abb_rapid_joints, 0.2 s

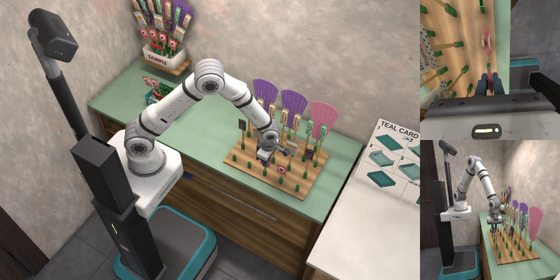R joints 54 40 110 1 30 35, 357 -409 122, 1 0 -100, -100 1 -1, 13. Torso joints 594. Base. Camera -595 -819 1566, 50 37 -78, 54 -84 -5
MoveAbsJ [54.3,40.1,109.7,1.2,30.0,35.2], vmax, fine, tool0;
g_MoveTo 12.7;
Set_torso [594.4];
Set_base [0.0,0.0,0.0];

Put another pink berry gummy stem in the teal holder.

MoveAbsJ [54.3,39.1,109.9,1.2,30.8,35.3], vmax, fine, tool0;
g_MoveTo 8.7;
